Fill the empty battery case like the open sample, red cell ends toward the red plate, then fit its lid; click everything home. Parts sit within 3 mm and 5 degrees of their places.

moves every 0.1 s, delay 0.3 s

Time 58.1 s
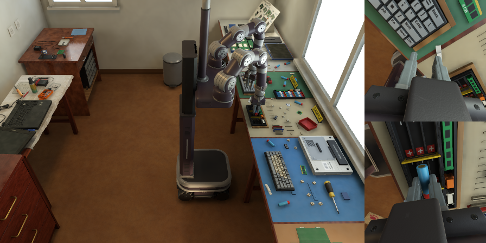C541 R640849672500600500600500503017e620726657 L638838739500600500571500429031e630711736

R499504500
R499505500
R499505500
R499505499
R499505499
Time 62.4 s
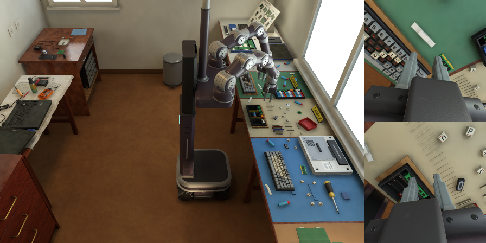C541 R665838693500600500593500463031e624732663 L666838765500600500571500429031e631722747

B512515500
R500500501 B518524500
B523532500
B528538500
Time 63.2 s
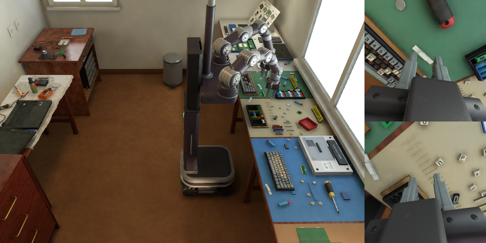C541 R674838707500600500593500463031e634733677 L675838779500600500571500429031e641723761

B542557501
B541557500
B541555500
B539552500
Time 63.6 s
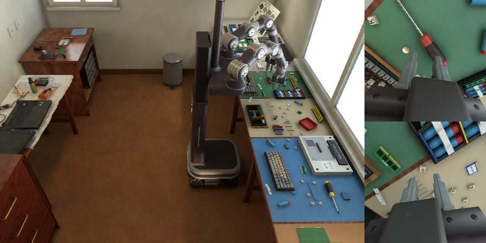C541 R690838729500600500593500463031e649733699 L691838801500600500571500429031e657723783

B536549500
B533544500
B529538500
B524532500
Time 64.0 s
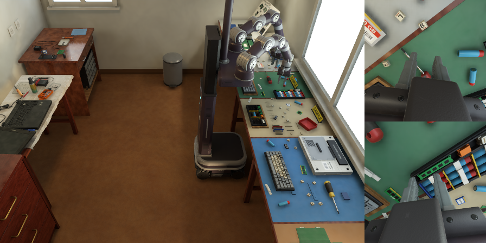C541 R706838754500600500593500463031e666732723 L707838826500600500571500429031e673722807

B518525500
B512516500
B505508500
hold
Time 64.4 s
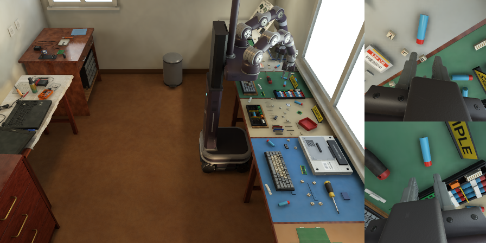C541 R718838771500600500593500463031e678732740 L719838843500600500571500429031e685722824

hold
hold
hold
L501505504
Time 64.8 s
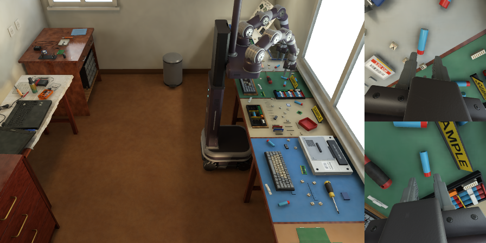C541 R721838775500600500593500463031e681732744 L722838847500600500571500429031e688722829

L500510507500501500500
L499516507
L500520506
L500523503
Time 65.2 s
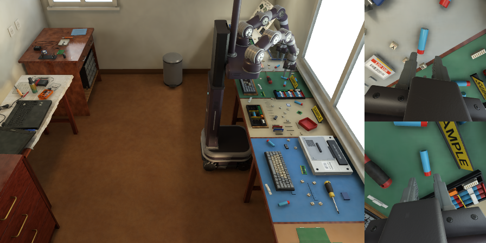C541 R721838775500600500593500463031e681732745 L722839848500600500571500429031e688723829

L500523501
L499518500
L499513500
L499506499
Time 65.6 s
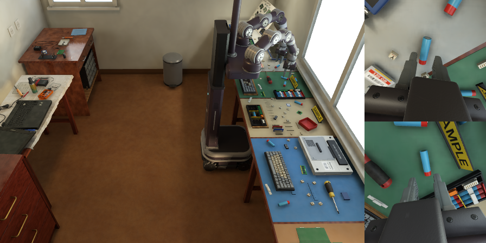C541 R721838775500600500593500463031e681732745 L722847850500600500570500429031e689732831

L499501499
hold
hold
L499505499
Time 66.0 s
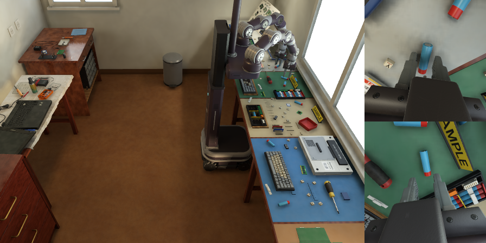C541 R721838775500600500593500463031e681732745 L723854851500600500570500429031e689738832

L498510498500501500500
L498509498
L499504498500500500469
hold
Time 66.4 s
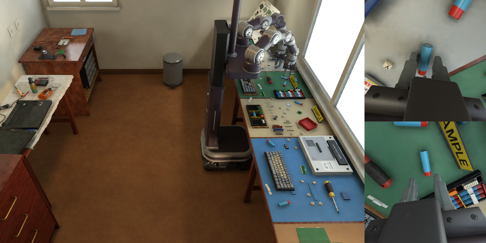C541 R721838775500600500593500463031e681732745 L722856851500600500570500429031e689739832

hold
hold
L499497500
L499489500
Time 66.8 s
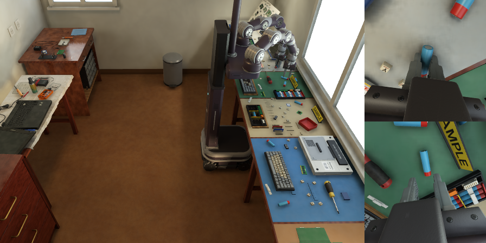C541 R721838775500600500593500463031e681732745 L722858850500600500570500428017e689742832

L498479499
L494463497500496500500
L486452494500489500500
L468457489500476500500
L451471483500464501500
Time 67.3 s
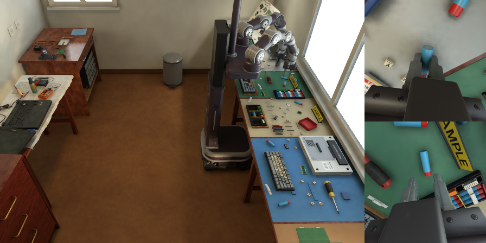C541 R721838775500600500593500463031e681732745 L722852850500600500570500429017e689737832

L443485480499458501500
R499499499 L444494480499458501500
L456498484500467501500
L471499489500478501500
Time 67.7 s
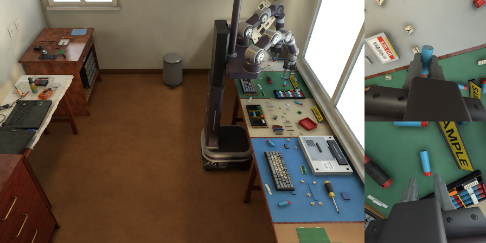C541 R721838775500600500593500463031e681732745 L707837845501600500592499461017e684717831

L485499494500489501500
hold
hold
hold
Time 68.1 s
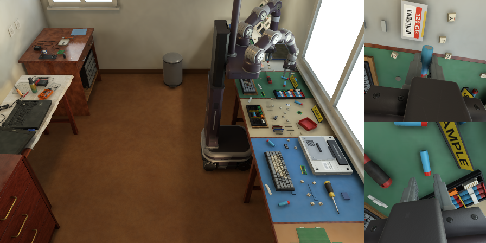C541 R721838775500600500593500463031e681732744 L692837840500600500600500502017e679711832

R501504500 L499499499
R502511502
R502518502
R502522502
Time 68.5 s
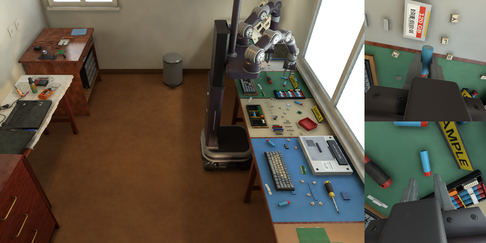C541 R721838775500600500593500463031e681732744 L691837840500600500600500503017e679711832

R501523500
R500522499
R499518499
R499513499
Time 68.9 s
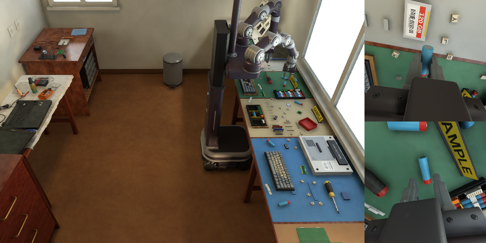C541 R722846776500600500593500463031e682740745 L691837840500600500600500503017e679711832

R499507500
hold
hold
hold
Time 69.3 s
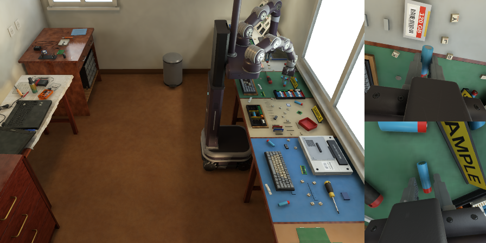C541 R723854776500600500593500463031e682748746 L691837840500600500600500503017e679711832

R499505498500501500500
R499510498
R499509498
R499504499
hold
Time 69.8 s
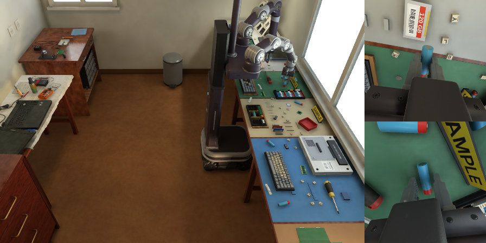C541 R722855776500600500593500463031e682750746 L691837840500600500600500503017e679711832

hold
R499499499500500500469
hold
hold
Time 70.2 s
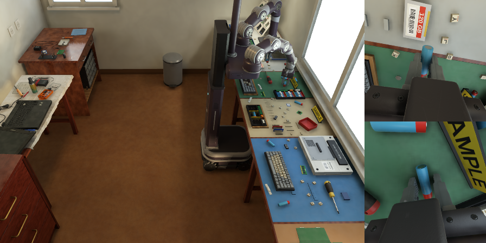C541 R722858776500600500593500463031e682752746 L691837840500600500600500503017e679711832

hold
R499498499
R499492499
R499482499
R498467497500499500500
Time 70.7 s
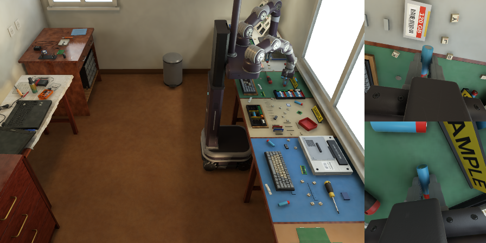C541 R722858776500600500593500463017e682752746 L691837840500600500600500503017e679711832

R496456492500498500500 L499499498
R490458477500495500500 L500499492
R484467461500491501500 L503499483
R480480450499488501500 L506498469
